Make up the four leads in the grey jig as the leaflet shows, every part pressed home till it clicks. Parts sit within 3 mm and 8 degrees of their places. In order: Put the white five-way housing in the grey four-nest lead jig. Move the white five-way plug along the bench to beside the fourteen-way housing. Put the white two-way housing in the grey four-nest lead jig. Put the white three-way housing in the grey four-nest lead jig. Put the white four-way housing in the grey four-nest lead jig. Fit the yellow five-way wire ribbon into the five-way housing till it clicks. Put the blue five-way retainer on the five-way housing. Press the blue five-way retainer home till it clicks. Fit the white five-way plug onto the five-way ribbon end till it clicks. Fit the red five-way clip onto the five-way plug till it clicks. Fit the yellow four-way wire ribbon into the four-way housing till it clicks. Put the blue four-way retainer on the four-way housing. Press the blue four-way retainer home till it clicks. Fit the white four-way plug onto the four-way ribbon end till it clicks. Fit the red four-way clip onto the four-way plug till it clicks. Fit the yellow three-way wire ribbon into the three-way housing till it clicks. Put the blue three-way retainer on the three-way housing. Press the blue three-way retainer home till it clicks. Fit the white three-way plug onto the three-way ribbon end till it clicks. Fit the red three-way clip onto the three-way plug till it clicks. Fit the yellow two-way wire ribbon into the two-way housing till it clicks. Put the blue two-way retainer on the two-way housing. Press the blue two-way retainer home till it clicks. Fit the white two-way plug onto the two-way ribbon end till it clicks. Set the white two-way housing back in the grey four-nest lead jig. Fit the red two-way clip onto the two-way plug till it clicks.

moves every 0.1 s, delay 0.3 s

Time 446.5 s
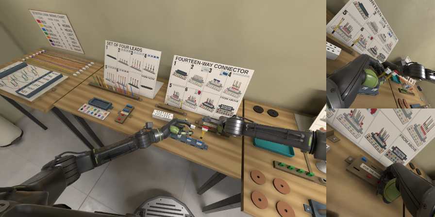C549 R573654347499600501535500594000t517536607i519555608m506544574r490540566l479539560e618572277 L531630333597504475475499403012t515466625i524440626m507440625r490460566l479461559e418614280 E506549

Rt500503499i500497499m500500497r500500497
Rm500500497r500500497l501501498
Rm500500497r500500497l500500498
Rt500503499m500500497r500500497l500500498
R499498499m500500497r500500497l500500498
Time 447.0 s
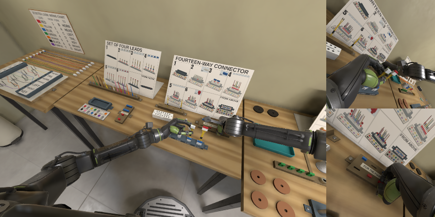C549 R573654347499600500535500594000t518536605i519554607m506544571r490540563l479539557e618572277 L531630333597504475475499403012t515466625i524440626m507440625r490460566l479461559e418614280 E506549

R499492499m500500497r500501498l500501498
R498484499m500501498
R493473499501500500500r499501499l500501499
R486465498502500499500r499501499e501485504
R477461497502501499500e497485509
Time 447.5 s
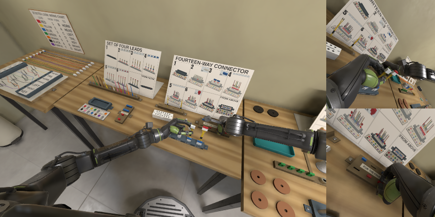C549 R573652346499600500535500594000t517536605i519554607m506544566r491541559l479540553e618571277 L531630333597504475475499403012t515466625i524440626m507440625r490460566l479461559e418614280 E506549

R470461496502501499500e493488513
R465464495502501499500e488492517
R462468494502501499500e485493520
R461470491503501500500e480494522
R460472488503501499500e478494523
